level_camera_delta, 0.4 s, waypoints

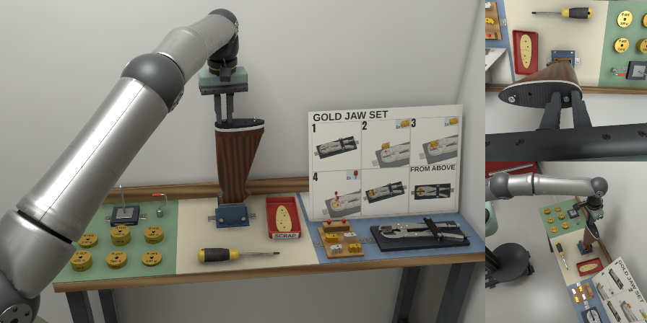R -50 511 1071, 0 100 0, -98 0 -20, 15. Camera 821, -1 51 86, 100 1 0

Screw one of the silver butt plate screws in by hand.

R500500500500390500500
